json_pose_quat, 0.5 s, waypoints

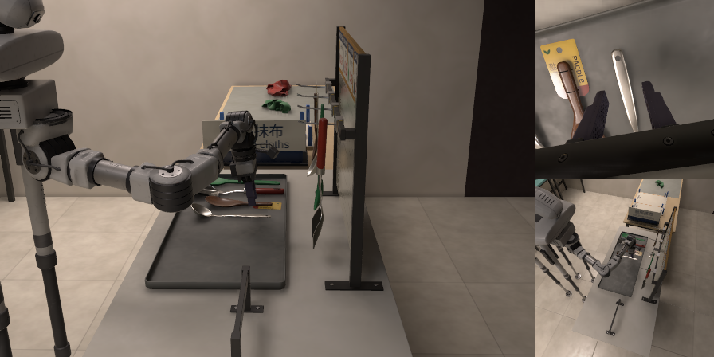R 729 189 62, 14 -1 -99, 0 -100 1, 43. Base. Camera 841 -1394 686, -4 94 -34, 100 4 -1
{"arm": {"position": [0.729, 0.189, 0.062], "rotation": [0.004, 0.998, -0.002, 0.070], "gripper": 0.043}, "base": [0.000, 0.000, 0.000]}

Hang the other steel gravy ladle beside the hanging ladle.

{"arm": {"position": [0.720, 0.191, 0.011], "rotation": [0.006, 1.000, 0.006, 0.001]}}
